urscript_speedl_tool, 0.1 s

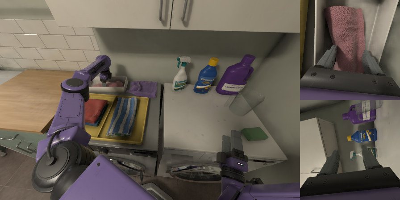R 332 423 199, 35 -17 92, 6 99 16, 59. L -356 534 699, -24 96 13, 1 -14 99, 68. Base. Head 32 46. Camera 572, 0 72 69, 100 0 0

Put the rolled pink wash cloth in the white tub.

speedl(in_tool([0.000, 0.000, 0.000, 0.00, 0.00, 0.00]), a=5) # right
rq_move(95) # right
speedl(in_tool([0.000, -0.030, -0.006, 0.10, 0.13, 0.04]), a=5) # left
rq_move(56) # left
set_base([0.000, 0.000, 0.00])
set_head([0.00, 0.00])
